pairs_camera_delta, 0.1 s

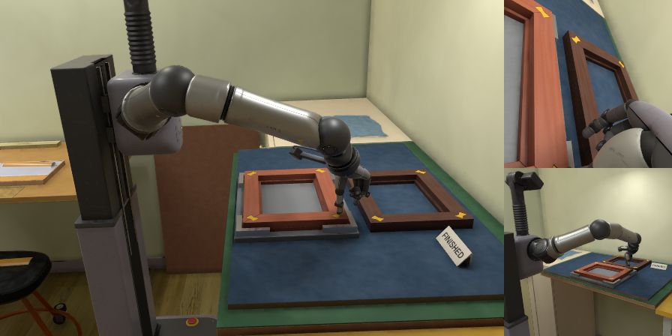R 206 78 948, 0 93 37, 72 -26 64, 28, tips 15 11 106, 13 67 105, 6 37 62, -8 34 55. Base. Camera 493, -4 -93 -37

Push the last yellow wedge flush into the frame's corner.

position x=+0 y=+3 z=+1 rotation rx=+0.6 ry=+0.1 rz=-0.4 grip=-3 thumb thumb_x=-1 thumb_y=+3 thumb_z=+0 index index_x=+0 index_y=+0 index_z=+0 middle middle_x=+0 middle_y=+0 middle_z=+0 ring ring_x=+0 ring_y=+0 ring_z=-1 | base forward=+0 left=+0 turn_left=+0.0
